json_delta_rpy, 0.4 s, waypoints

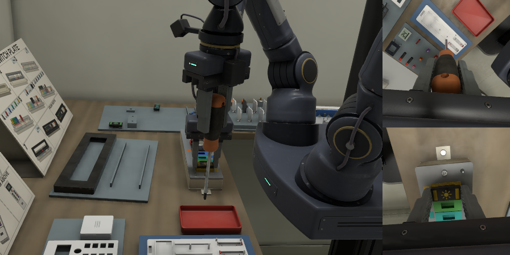R 320 -21 61, 0 0 -100, 100 0 0, 42. L 363 252 281, 0 -1 -100, -79 -61 1, 33. Base. Camera 481 869 529, -12 -91 -38, -99 10 7

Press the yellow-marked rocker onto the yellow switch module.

{"right": {"position": {"x": 0.8, "y": 0.4, "z": -0.5}, "rotation": {"roll": 0.1, "pitch": 0.0, "yaw": 0.0}, "grip": 0.49}, "left": {"position": {"x": 0.4, "y": 0.1, "z": -0.1}, "rotation": {"roll": 0.1, "pitch": 0.0, "yaw": 0.0}, "grip": 0.00}, "base": {"forward": 0.1, "left": 0.0, "turn_left": 0.0}}
